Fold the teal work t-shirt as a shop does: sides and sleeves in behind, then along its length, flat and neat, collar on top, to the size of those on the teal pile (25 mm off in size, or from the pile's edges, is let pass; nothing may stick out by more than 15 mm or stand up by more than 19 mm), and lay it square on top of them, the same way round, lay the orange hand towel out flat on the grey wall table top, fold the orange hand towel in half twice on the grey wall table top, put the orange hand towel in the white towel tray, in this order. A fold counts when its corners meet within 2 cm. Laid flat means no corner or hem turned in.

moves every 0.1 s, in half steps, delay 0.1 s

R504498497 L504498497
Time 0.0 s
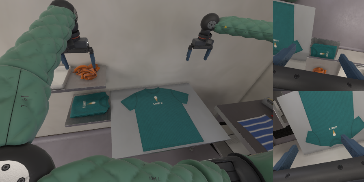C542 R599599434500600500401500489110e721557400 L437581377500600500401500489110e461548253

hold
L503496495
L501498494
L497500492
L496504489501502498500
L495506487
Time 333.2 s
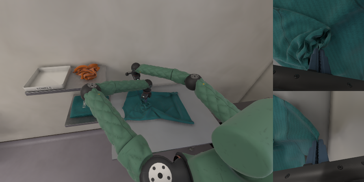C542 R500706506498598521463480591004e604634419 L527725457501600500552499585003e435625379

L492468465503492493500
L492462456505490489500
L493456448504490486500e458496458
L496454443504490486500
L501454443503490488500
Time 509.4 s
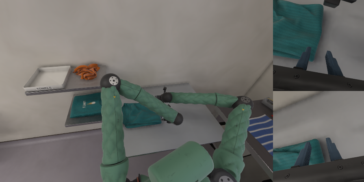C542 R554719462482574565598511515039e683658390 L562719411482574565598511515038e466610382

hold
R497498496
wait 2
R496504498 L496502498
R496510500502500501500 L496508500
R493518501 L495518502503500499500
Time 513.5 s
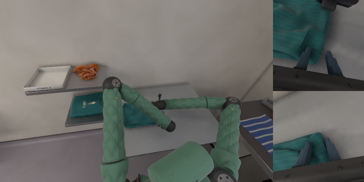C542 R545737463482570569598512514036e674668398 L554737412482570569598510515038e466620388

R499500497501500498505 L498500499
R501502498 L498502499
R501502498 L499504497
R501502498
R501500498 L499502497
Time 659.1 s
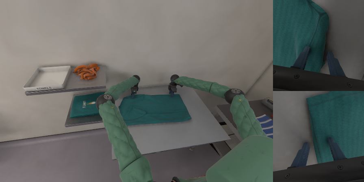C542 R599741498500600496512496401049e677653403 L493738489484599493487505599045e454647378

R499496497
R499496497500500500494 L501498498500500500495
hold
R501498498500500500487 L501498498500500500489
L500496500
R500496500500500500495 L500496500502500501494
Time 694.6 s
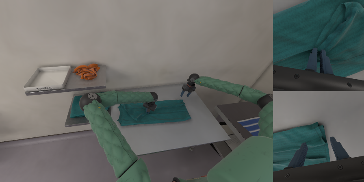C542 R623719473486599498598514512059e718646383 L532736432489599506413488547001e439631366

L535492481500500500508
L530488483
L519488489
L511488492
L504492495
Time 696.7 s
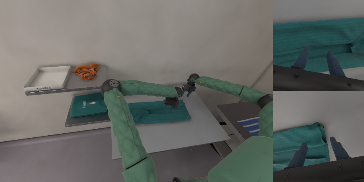C542 R623719473486599498598514512059e718646383 L578715425489599507402488516048e473617381

L600502494504482497504e596514536
L602504495505484498500e597514533
L602506495505484498504e598522531
L599506496504484497500e598522526
L595508496503486499500
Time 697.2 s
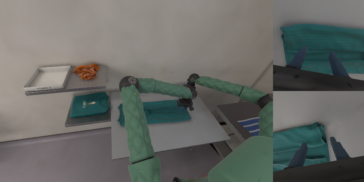C542 R623719473486599498598514512059e718646383 L605716424489599509401489499056e498618388

L586506496503488499500
L571506496504490497504
L553504496504492497500
L535502497501494498500e545518508
L519500498
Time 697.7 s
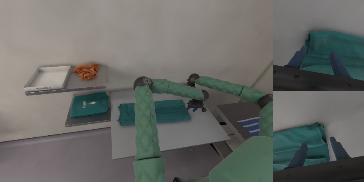C542 R623719473486599498598514512059e718646383 L624719423489599509401490489060e514621391

hold
hold
hold
R497504496500500500503 L499502497
R495510496500500500506 L499510497499500502504
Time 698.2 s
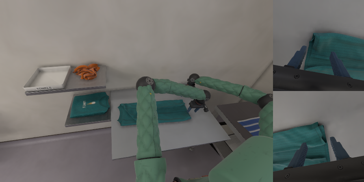C542 R623719473486599498598514512059e718646383 L626719424489599509401490488060e515621391

R494520495 L498520499
R492526494500500500505 L498528499499500502509
R491536491 L496536498496500503500
R490540493 L496540498496500505500
R494546495 L496546498496500503500e520542509
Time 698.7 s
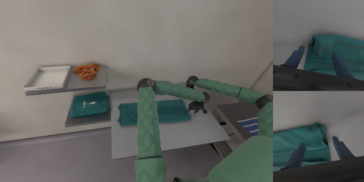C542 R622727472486599498598514512070e717650384 L626727424487599507401488489069e518627392

R497544496 L499546497e518542509
R499538497 L499540497e516538508
R499532497 L499532497
R499522497 L498522499
R497514496 L499516497
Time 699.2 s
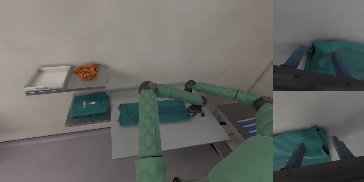C542 R621738471486599498598514511070e716654385 L625738424486599506402487489069e520633393

R497506496 L499506497
R499500497
hold
hold
R499496497500500500494 L499498497500500500495
R496496498
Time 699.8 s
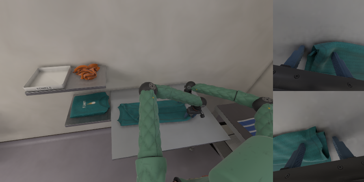C542 R621740471486599498598514512070e716655385 L626740424486599506402487489069e520634394

L496498498
L496496498
R497496496502500501494 L497496496500500500493
hold
hold
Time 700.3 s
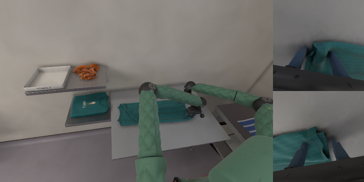C542 R621740471485599498598515512058e716655385 L625740424486599505402487489057e520634394

L498498499
R496498498501500498494 L496498498500498500494
hold
hold
hold
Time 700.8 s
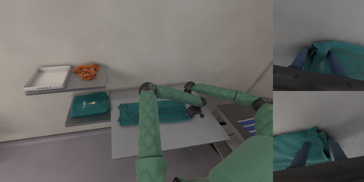C542 R621740471486599499598514512052e716655385 L625740424486599505402487488051e520634394

R497496496500500500493 L499496497500500500493
hold
L496498498
L496498498
R496496498500500500494 L496498498501500498494
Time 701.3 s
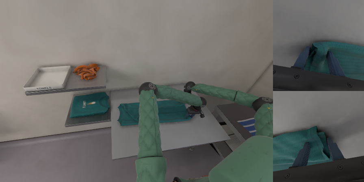C542 R620740471486599499598514512045e716655385 L625740424486599505402486488044e519634394

hold
hold
hold
R499498497
hold
hold
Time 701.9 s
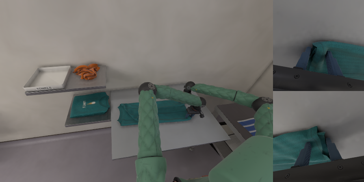C542 R620740471486599498598514512039e716655385 L625740424486599505402487488038e519634394

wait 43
R497496496500500500493 L499496497500500500493
L497496496
R496496498
R498496499500500500504
L498498499
hold
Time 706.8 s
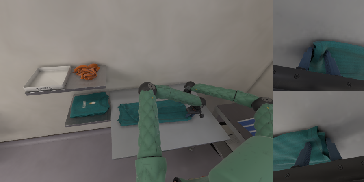C542 R620740471486599498598514512039e715655385 L625740424486599505402487488031e519634394

hold
R497496496500500500497
hold
hold
R499498497500500500496
hold
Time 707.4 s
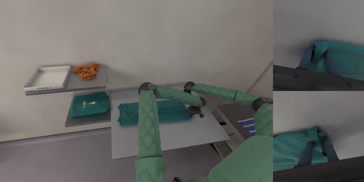C542 R620740471485599498598515512029e716655385 L625740424486599505402487488031e519634394

R498496499501500498497 L499496497500500500494
L497496496
R496496498500500500500
hold
hold
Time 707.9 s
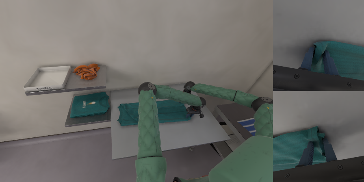C542 R620740471486599498598514512026e715655385 L624740424486599505402487488025e519634394

R499496497500500500493 L498498499500500500494
R497496496
hold
hold
hold
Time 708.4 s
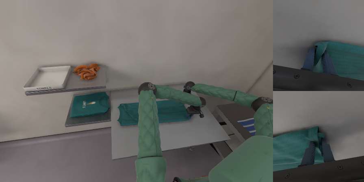C542 R620740471486599498598515512019e715655385 L624740424486599505402487488019e519634394

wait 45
R499498497500500500494 L497496496500500500493
R496498498
hold
L498498499
R499496497501500498495 L498498499502500501495
R497496496
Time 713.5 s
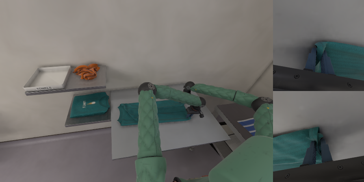C542 R619740471486599498598514512009e715655386 L624740424486599505402487488008e519634394

L497498496
R495500497 L495498497
R493500497 L493498497
hold
R496498498
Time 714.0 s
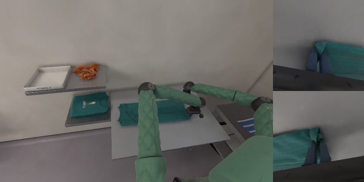C542 R618740471486599498598514512009e714655386 L623740424486599506402486488007e518634394

hold
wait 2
R497492496 L496492498
R495486497 L495484497
R490476498e487496509 L490476498e498498499
R488470497e485492508 L486470496e492494498
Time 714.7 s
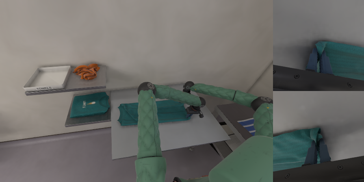C542 R618739471486599498598514512007e714654386 L623739424486599506402486488007e517632393

R486460496500500500495 L485460495e490490498
R485456495 L485454495e484488497
R486460496 L486460496e490492498
R487464498 L488466497e492496498
R490472498 L490474498e496500500
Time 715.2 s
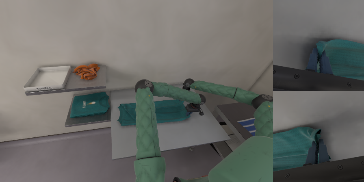C542 R615730471486599498598514512005e713649387 L619729423486599506402487488007e513626392

R493480497 L492480498e497504501
L495488497e499508502
R496494498 Le503514504
hold
R499496497
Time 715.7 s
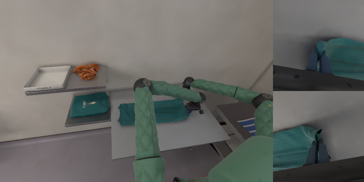C542 R613727471486599498598514512005e713648387 L618726423486599506402487488007e511625392

hold
hold
R490490498 L490490498
R482482496 L482482496
R471472495 L473472496499500497500
R465464495501500503500 L466466493
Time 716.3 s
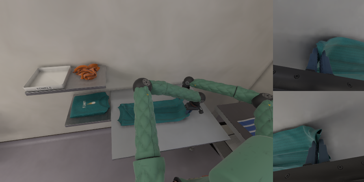C542 R611725470486599498598514512005e711647388 L616725423486599506402487488007e508623391

R455454492 L454456494e460484490
R449448491 L450450494501500498500e455480488
R444444491 L446446492e451478486
R446448492499500502500 L446448492
R446448492 L446448492
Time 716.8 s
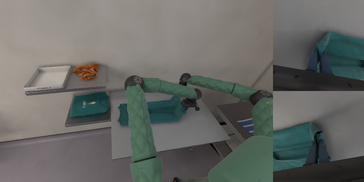C542 R599713469485599498598515512005e705642391 L604713422488599506401488488007e494615386

R444446491 L445448494499500497500
R443446491499500502500 L443448493
R444450491 L443450491e450484479
R444448491501500503500e450484521 L444448491
R444446491501500503500 L447450490501500498500
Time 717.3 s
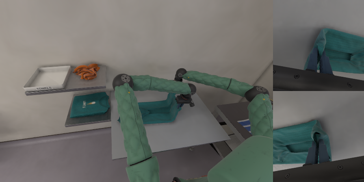C542 R585701468483599497598517512005e696636394 L590700420489599506401490488007e479608380

R445448490 L447450490
R444450491499500502500 L444450491
R446446492 L444448491
R448446493501500503500 L446448492e459486474
R447446490501500503500 L447448490
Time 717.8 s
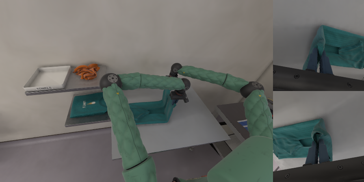C542 R571687466482598497598518511005e686630397 L576688419490599506401491488007e464602371

R447448490 L447448490
R443450489499500502500 L445450490
R441452490 L440452491
R436462490501500503500 L436462490e455500470
R434474491500500504500e436496514 L434474491e452504471
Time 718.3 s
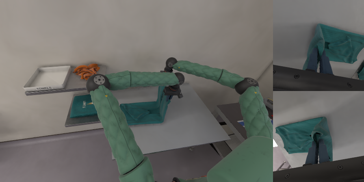C542 R556675464480598497597520512005e674625400 L561675417490599506401491488007e451599361

R430488489500500504500 L430490489e449514472
R430498489500500504500 L430500489e448520473
R430508489500500504500 L428508488e449524472
R432512490500500504500 L430512489499500502500
R434520489499500506500 L436520490497500501500
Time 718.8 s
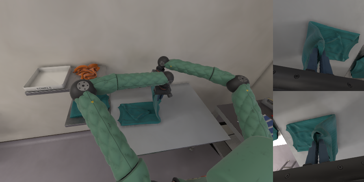C542 R538674462477597497597523512005e660625403 L542675415490599506401491488007e436602351

R436526490501500507500 L439528489495500502500
R444536491501500507500 L445538490
R447542490 L447544490496500503500e472532489
R453548491500502504500 L451548490496500503500e477530492
R451548490500500504500 L453548491496500503500
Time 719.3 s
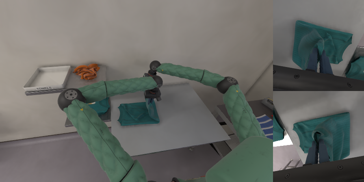C542 R521684460473596497595527512005e650631405 L526685413489599503401489488007e426609345

R453550491500500504500 L453552491495498502500
R452548493500500504500 L454548494495498502500
R451550492499500506500 L451550492496500503500
R451546492501500507500 L451548490496500503500e478532490
R450546489504502506500 L451546490496500503500e479528488
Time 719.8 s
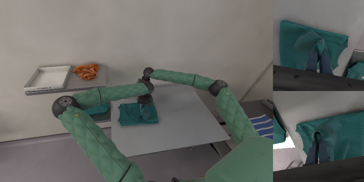C542 R508698458469595496594531511005e639640407 L513699411487599499402487489007e418617340

R450544489504502506500 L449546491496500503500
R448546489504502506500 L449546491496500503500
R450546494504502506500 L449548491496498503500
R449548491504502506500 L451548492496498503500
R451548492504502506500 L451548492496500503500e485530490
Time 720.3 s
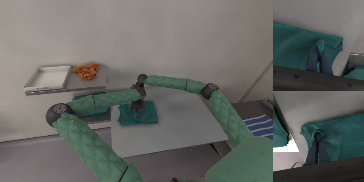C542 R494711457465594499593535511005e629648407 L499712410485599495402485488007e411625335

R451546490504500506500 L453548491496500503500e486528491
R455546492504500506500 L455546492497500501500e486528491
R460542492502502505500 L460544492
R468534494502502505500 L468536494497500501500
R477524493502500505500 L478526494
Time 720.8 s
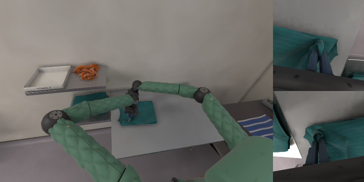C542 R482724455461592501592539510005e620656406 L486725408484598492402484489007e407631331

R486516496502500505500 L486518496
R495506497 L495508497500500500500
hold
hold
hold
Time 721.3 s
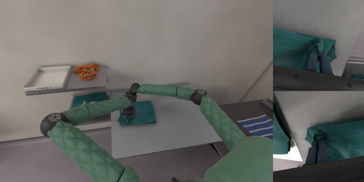C542 R478728455458591502590541511005e618658406 L484729408484598491402483489007e406632330

R503498499 L501496498
hold
R504498500 L503494499
R506496501 L504494500
R504496500
hold
